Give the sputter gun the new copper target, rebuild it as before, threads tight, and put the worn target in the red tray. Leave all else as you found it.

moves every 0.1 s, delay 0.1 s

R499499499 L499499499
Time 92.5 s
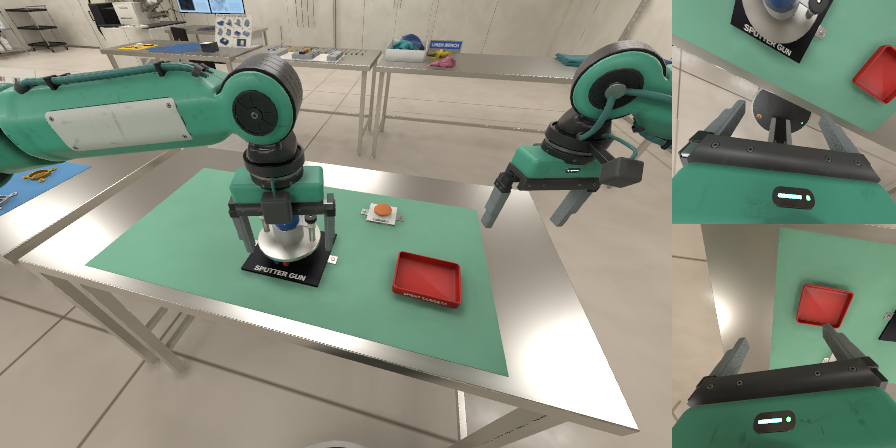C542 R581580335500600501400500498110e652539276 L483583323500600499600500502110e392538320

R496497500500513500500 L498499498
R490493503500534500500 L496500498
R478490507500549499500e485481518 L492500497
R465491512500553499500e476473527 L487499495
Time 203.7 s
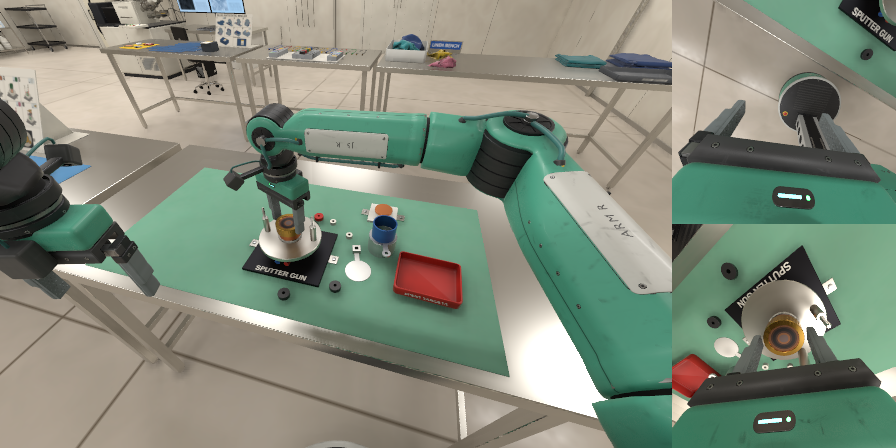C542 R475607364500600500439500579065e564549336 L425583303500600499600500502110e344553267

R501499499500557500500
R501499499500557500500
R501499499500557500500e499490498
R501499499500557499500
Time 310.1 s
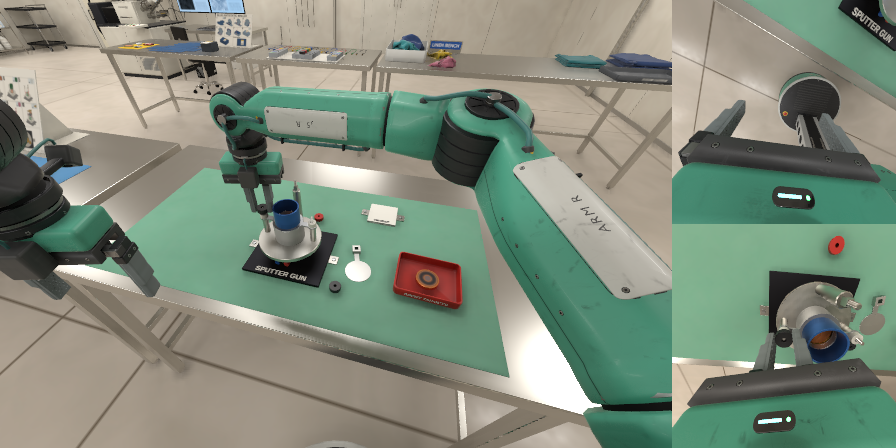C542 R461599368500600501597501477025e549541333 L425583303500600499600500502110e344553266

R501499498499557499500
R501499498499557500500
R501499498500555499500
R501499498500543499500
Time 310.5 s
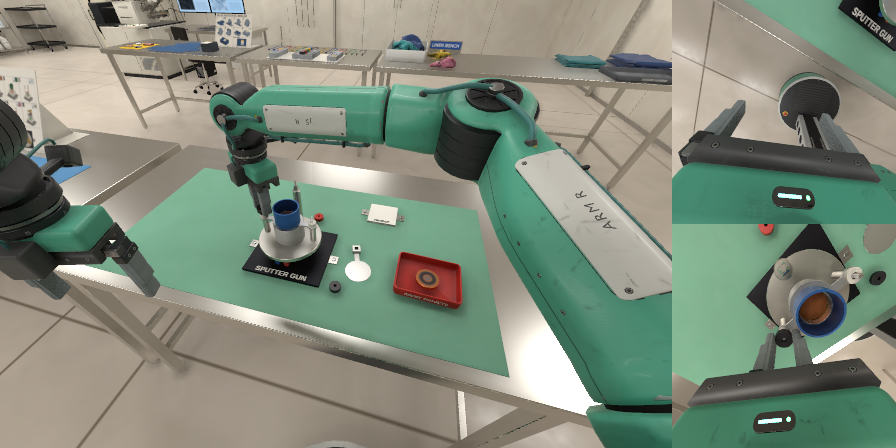C542 R461599368500600501549501413025e548538332 L425583303500600499600500502110e344553266

R500499498500528500510
R500499498499513500508
R501499498499504500500
hold
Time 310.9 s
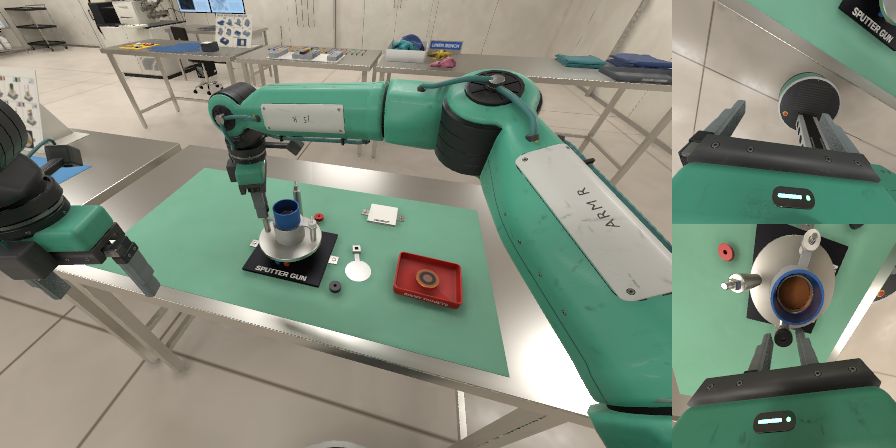C542 R461599368501600500515500401033e547537332 L425583303500600499600500502110e344553267

hold
hold
R501499499501477500500
R501499500501454501500
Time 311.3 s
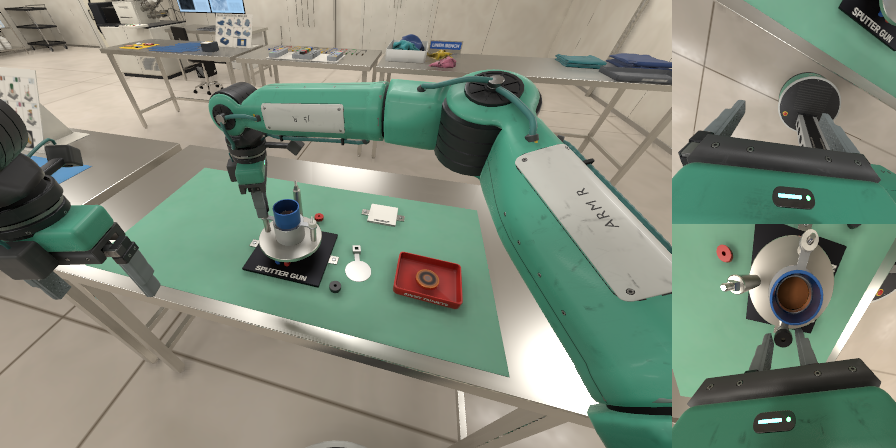C542 R461599368501600500515500401033e547537332 L425583303500600499600500502110e344553267

R501500499500445501500
R501499499500445500500
R501499499500444500500
R501499499500444501500
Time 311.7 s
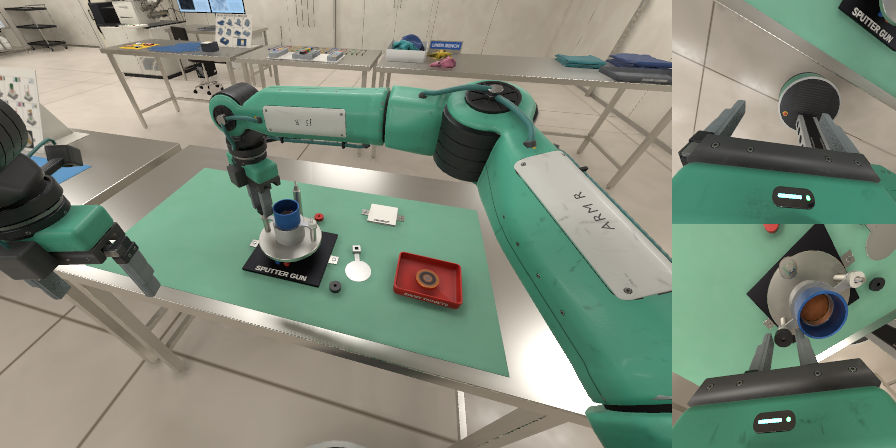C542 R461599368500600500577500436033e548540333 L425583303500600499600500502110e344553267

R502499499500444501500
R502499500500444500500
R501499499500444500500
R500499499500444501500
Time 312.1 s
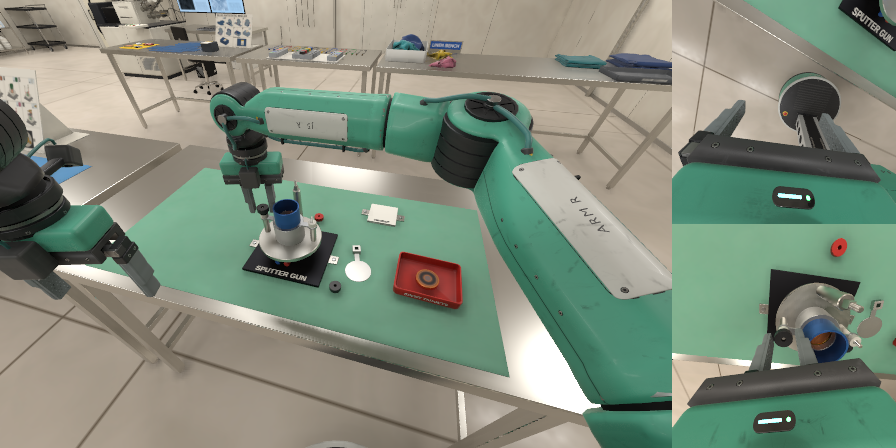C542 R461599368500600500597500523033e549545334 L425583303500600499600500502110e344553267

R501499499500444501500
R502499499500445501500
R501499499500445501500
R501499499500444501500
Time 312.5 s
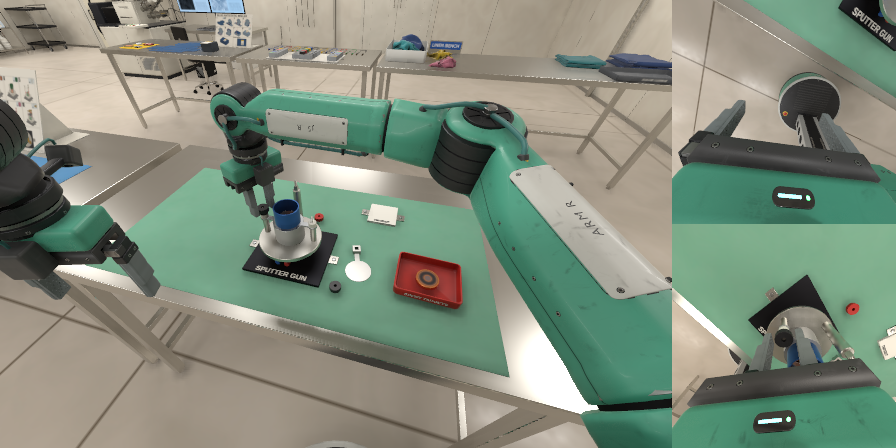C542 R461599368500600500559500581033e549547335 L425583303500600499600500502110e345553267

R501499499501444500500
R501499499501444500500
R501499499500444500500
R501499499499444501500
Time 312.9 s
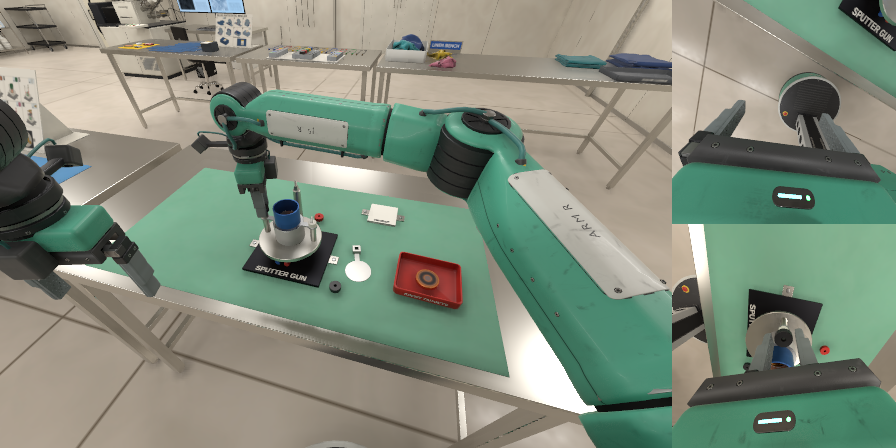C542 R461599368500600500471500596033e549549335 L425583303500600499600500502110e345553267

R501499499500444501500
R502499499500444501500
R502499499500445500500
R501499499500445500500
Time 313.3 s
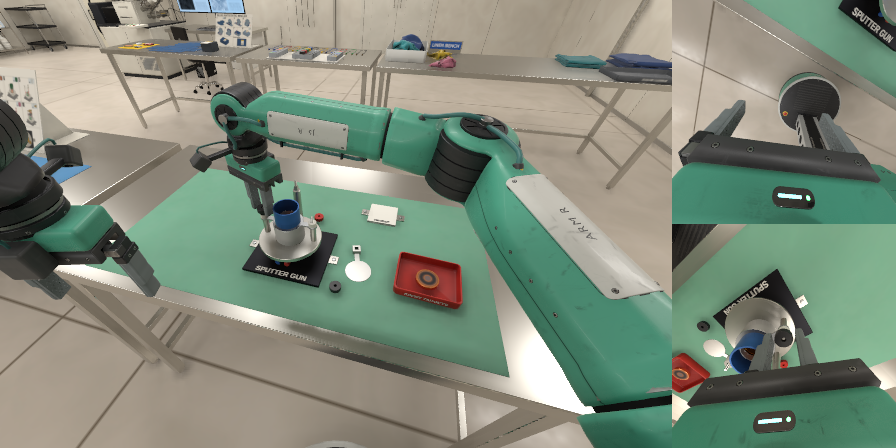C542 R462599368500600499410500544033e549551335 L425583303500600499600500502110e345553267

R500499499500444500500
R501499499500448501500
R501499499500467501500
R502499499500487500500
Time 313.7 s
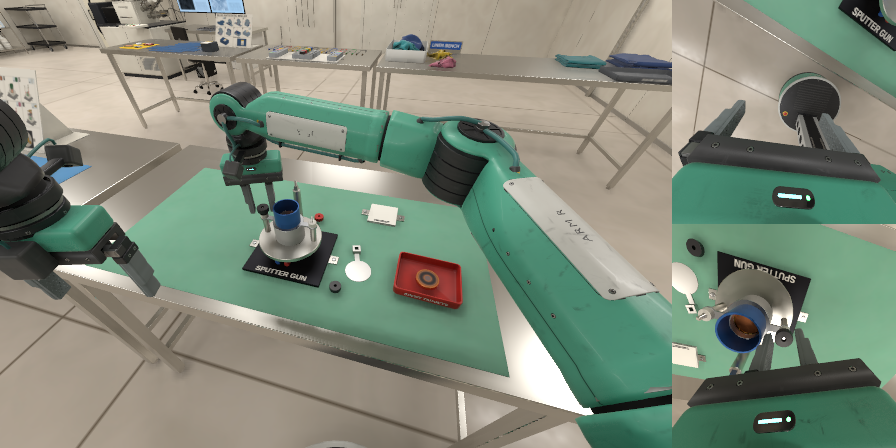C542 R461599368500600499403500476033e549552335 L425583303500600499600500502110e345553267

hold
R501499499501500500468
hold
hold
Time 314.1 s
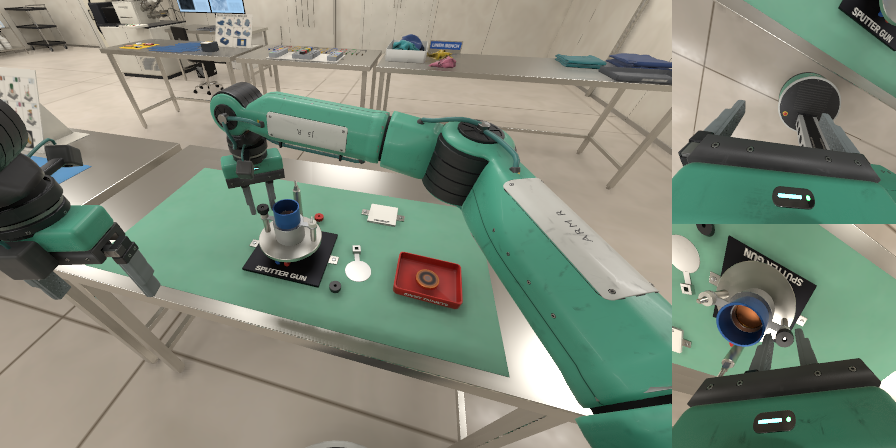C542 R461599368500600500406500465024e549552335 L425583303500600499600500502110e345553267

hold
R502498499500504500500
R502498499500524500500
R502498499500545500500e499494499
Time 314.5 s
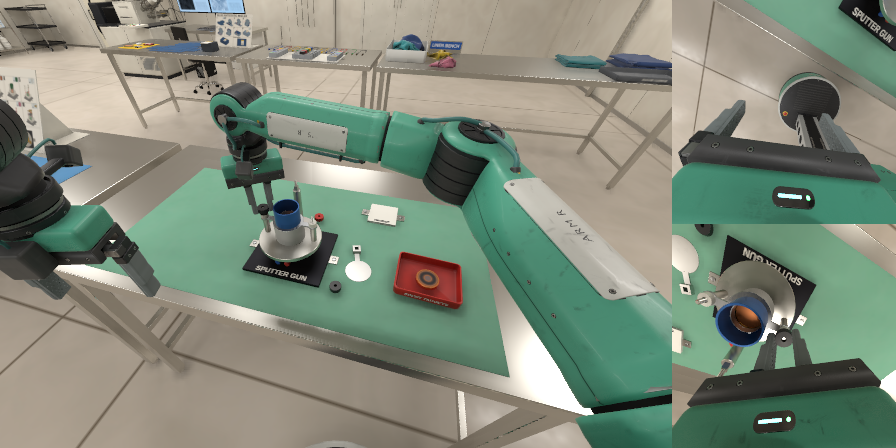C542 R461599368500600500406500467023e549552335 L425583303500600499600500502110e345553267

R502498499500555500500
R501498499500557500500
R501498499500558500500
R501499499500557500500
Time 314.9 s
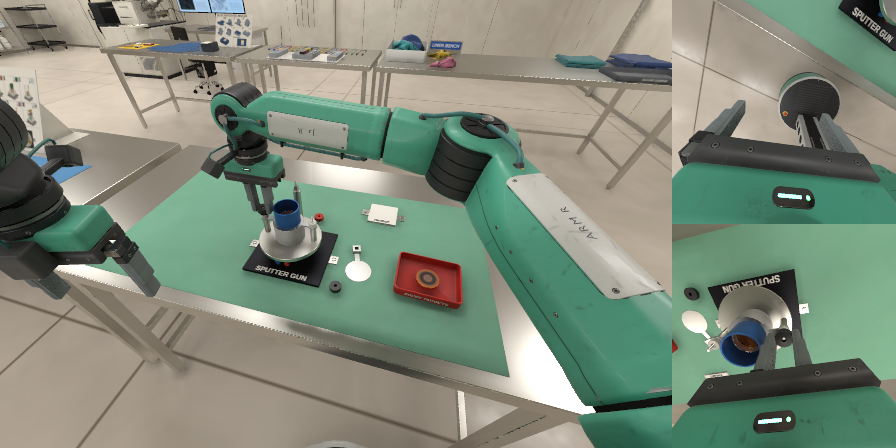C542 R461599368500600500412500548023e549550335 L425583303500600499600500502110e345553267

R501499499500557500500
R501499499500557499500
R501499499499557499500
R501499499499557500500
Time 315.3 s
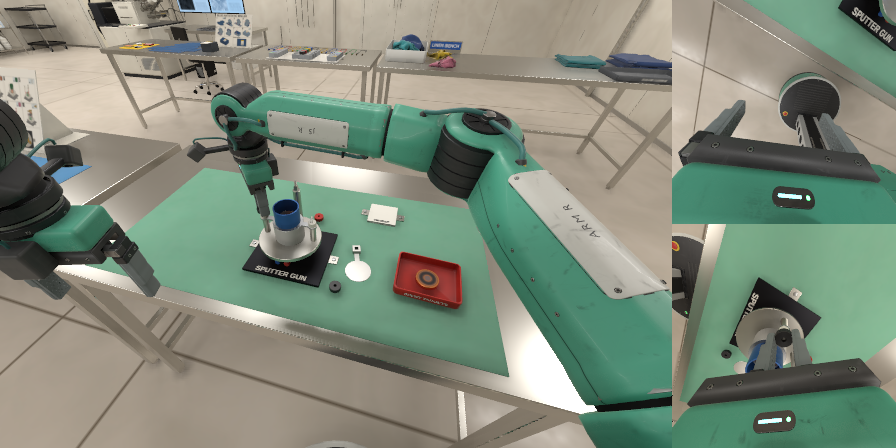C542 R461599368500600500476500597023e549548335 L425583303500600499600500502110e344553267

R501499499500557500500
R501499500500557500500
R501499500500557500500
R501499500500558499500
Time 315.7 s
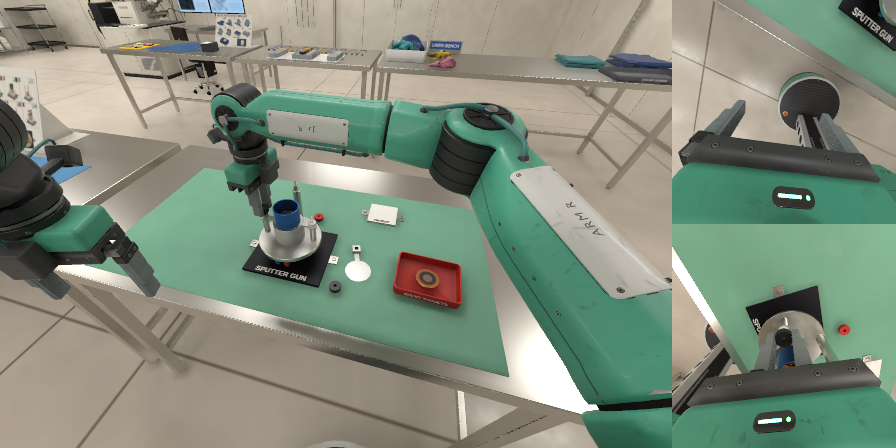C542 R461600368499600500547500588023e549546335 L425583303500600499600500502110e344553267

R501499500500557499500
R501499500500557500500
R501499500500557500500
R502499500500557499500
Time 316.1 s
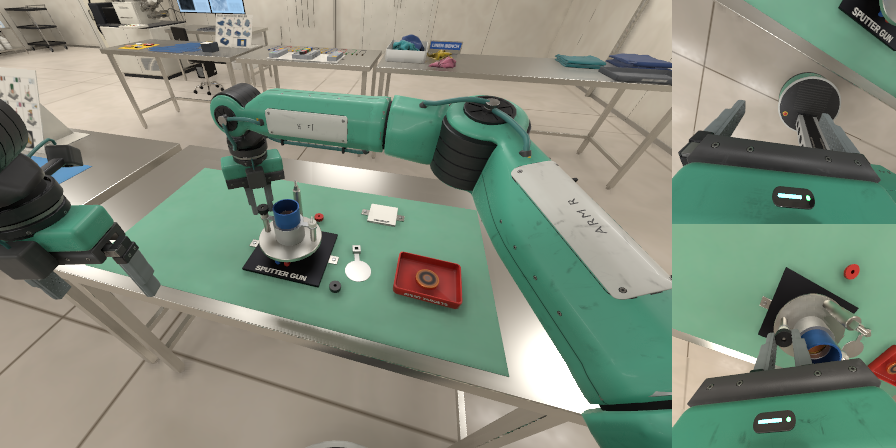C542 R461600368500600500599500514023e549544334 L425583303500600499600500502110e345553267

R502499500500557499500
R502499500500558499500
R502499500500558499500
R502499500500555499500
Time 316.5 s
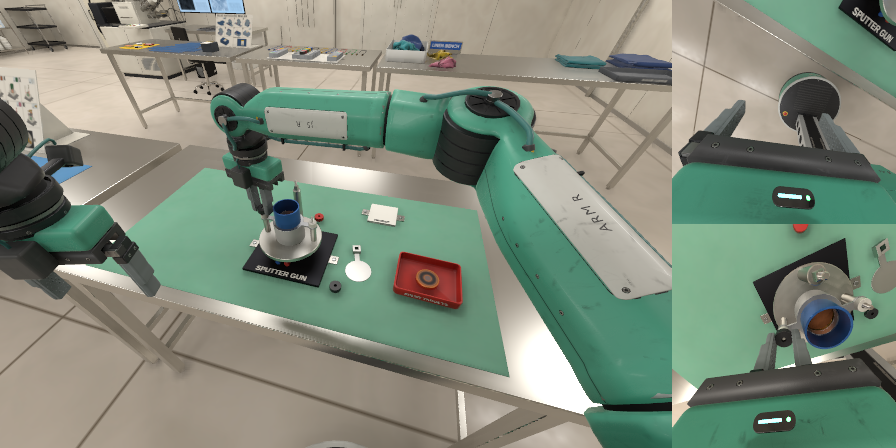C542 R461600368500600500576501435023e549541333 L425583303500600499600500502110e345553267

R502499500500542499500
R502499500500527499510
R502499500500514499509
hold
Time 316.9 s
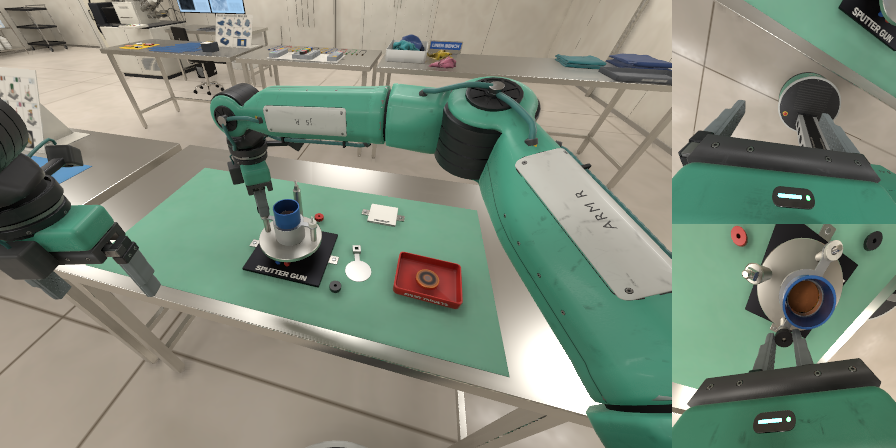C542 R461600368500600501535501406033e548539333 L425583303500600499600500502110e345553267

hold
R501498498500496500500
R501499498500477500500
R501499499500456500500
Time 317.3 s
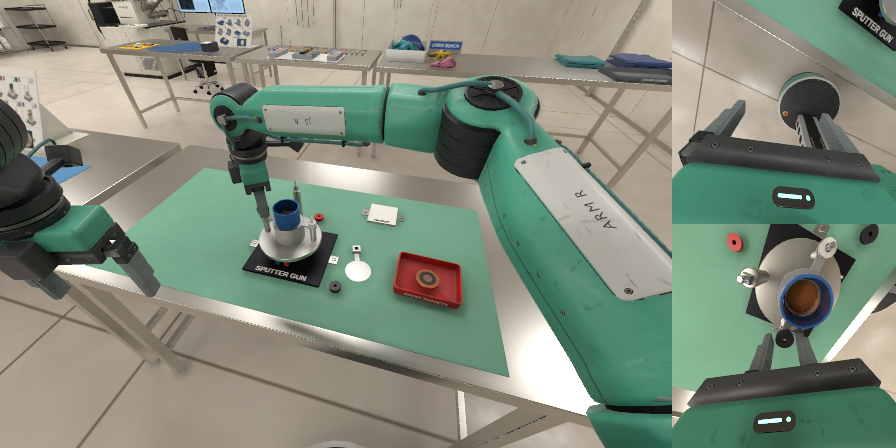C542 R461599368500600500536500407032e548539333 L425583303500600499600500502110e345553267

R501499499500446500500
R501499499500444501500
R501499499500444501500
R502499499500444500500
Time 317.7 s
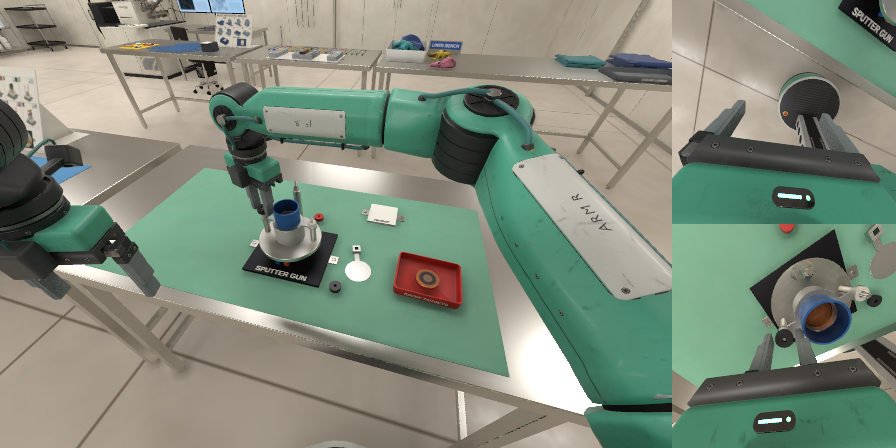C542 R461599368500600500586500450032e549542333 L425583303500600499600500502110e345553267

R501499499500444500500
R501500499500444501500
R501499499500445501500
R502499499500445501500
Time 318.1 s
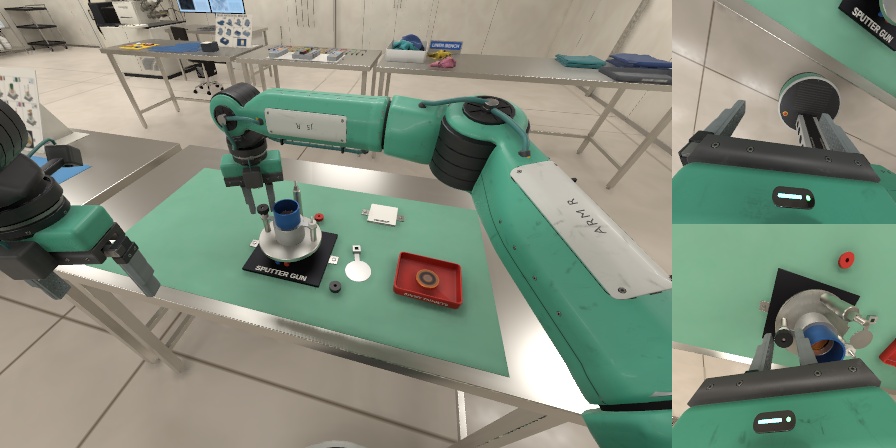C542 R461600368500600500596500529032e549545334 L425583303500600499600500502110e345553267

R501499499500444500500
R501499499500444500500
R500499498500444501500e498502500
R501499499500444501500
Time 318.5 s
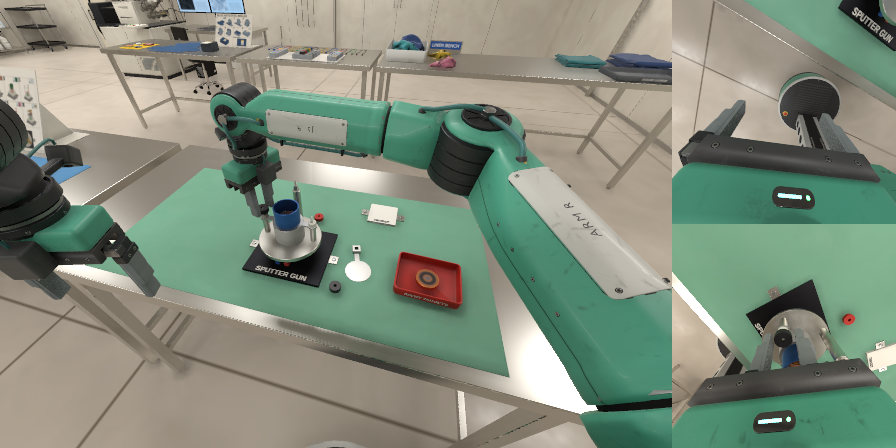C542 R461599368500600500545500589032e549547335 L425583303500600499600500502110e344553267

R502498499500444501500
R501499499500444501500
R501499499500444501500
R501499499500445500500
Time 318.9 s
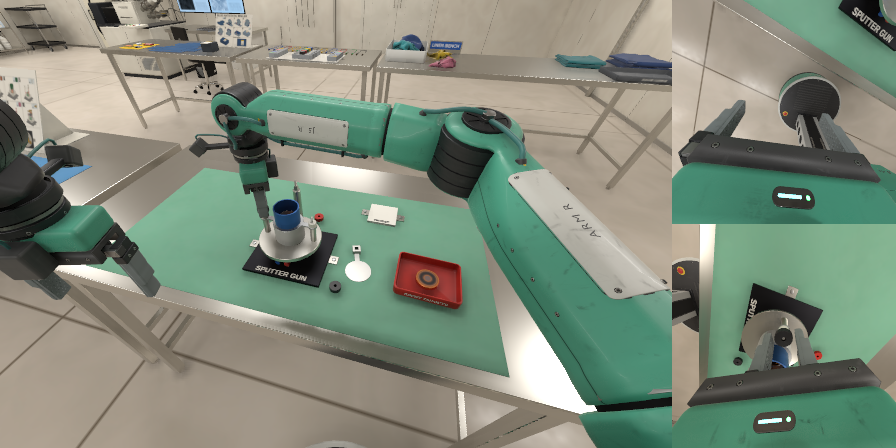C542 R461599368499600499456500590032e549549335 L425583303500600499600500502110e344553266

R501499499501445500500
R501499498500444501500
R502499499500444501500
R502499499500444500500
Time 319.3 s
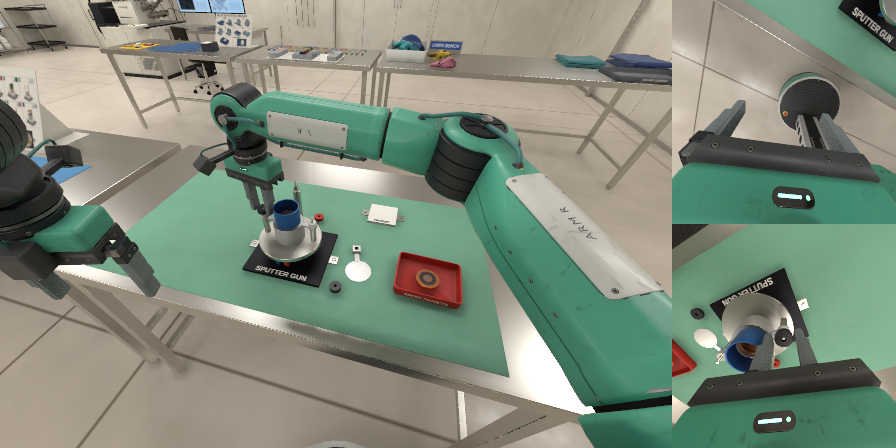C542 R461599368500600499404500529032e549551335 L425583303500600499600500502110e345553267

R501499499500444500500
R500499499500448500500
R501499499500467500500
hold
